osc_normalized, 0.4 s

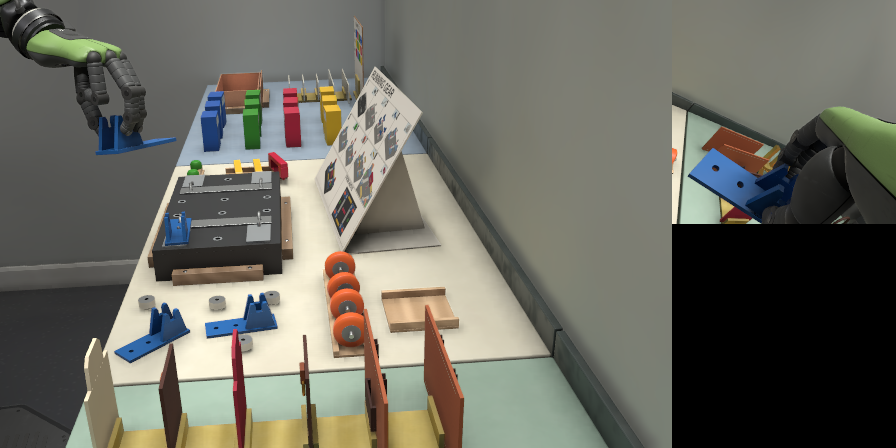R 507 -453 327, 21 -34 -92, 75 -54 38, 29, tips 16 24 125, 24 68 125, 7 68 126, -10 43 55. Base. Camera 616 -1365 566, 16 91 -39, 98 -18 -3

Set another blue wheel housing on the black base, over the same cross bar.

[-0.004, -0.008, 0.000, 0.000, 0.000, 0.000, 0.69, 0.000, 0.000, 0.000, 0.000, 0.000, 0.000, 0.000, 0.000, 0.000, 0.000, 0.000, 0.000, -0.054, 0.000, 0.034]
